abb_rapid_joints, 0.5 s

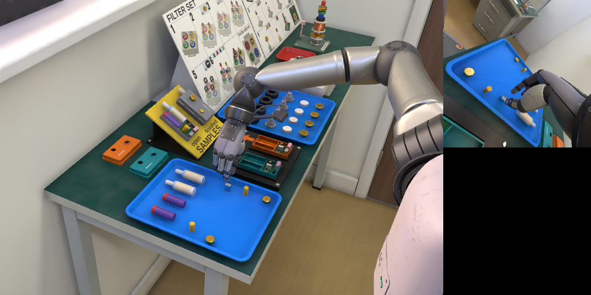R joints 132 84 32 98 -50 -63 -82, 406 -311 53, 0 0 -100, 20 98 0, 5, tips 13 26 105, 13 52 106, 5 36 62, -8 34 55. Torso joints 728. Base. Camera 259 443 697, 17 -78 -60, -96 -26 6
MoveAbsJ [132.1,84.3,32.0,98.2,-50.1,-63.0,-81.5], vmax, fine, tool0;
g_MoveTo 5.3;
Set_thumb [12.7,26.3,104.7];
Set_index [13.4,52.0,105.8];
Set_middle [5.3,36.4,62.4];
Set_ring [-8.4,33.8,55.2];
Set_torso [727.8];
Set_base [0.0,0.0,0.0];

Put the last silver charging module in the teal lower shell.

MoveAbsJ [127.2,81.2,30.3,96.3,-46.5,-58.3,-87.2], vmax, fine, tool0;
g_MoveTo 5.2;
Set_thumb [12.9,26.3,104.7];
Set_index [13.4,52.3,105.8];
Set_middle [5.4,36.8,61.9];
Set_ring [-8.4,33.7,54.8];
Set_base [0.0,-0.2,0.0];
